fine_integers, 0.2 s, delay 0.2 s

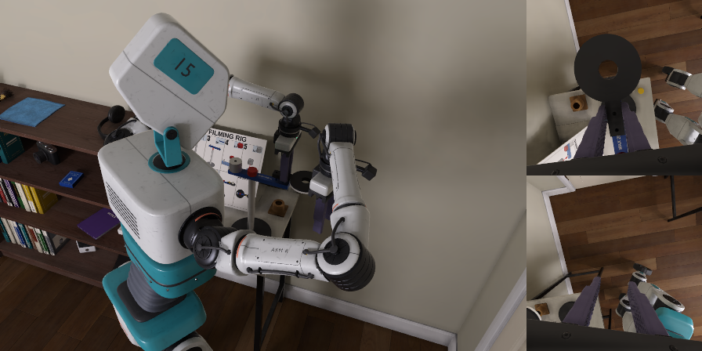R 341 -289 1157, 0 0 -100, -97 -25 0, 48. L 489 19 1048, 0 0 -100, -86 -50 0, 26. Base. Camera -310 -801 1929, 51 60 -61, 78 -63 4
34079,-28901,115660,-24779,19244,40,4768,48930,1900,104765,-27227,15639,-38,2553,0,0,0

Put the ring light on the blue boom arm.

34071,-28894,115667,-24780,19244,37,4768,48940,1899,103621,-27229,15645,-46,1,-1,2,-1
